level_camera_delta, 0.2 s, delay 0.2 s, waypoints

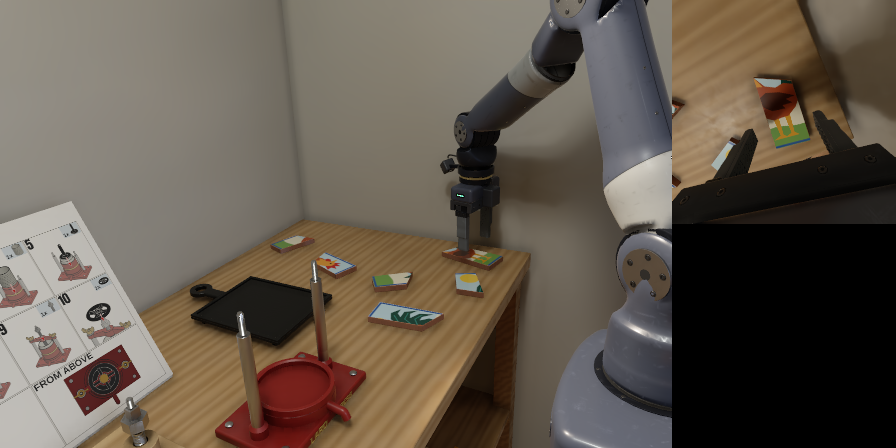R 252 424 985, 0 100 0, 70 0 72, 74. Base. Camera 476, -3 35 94, 100 8 0

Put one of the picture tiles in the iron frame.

R499523502 B501500500
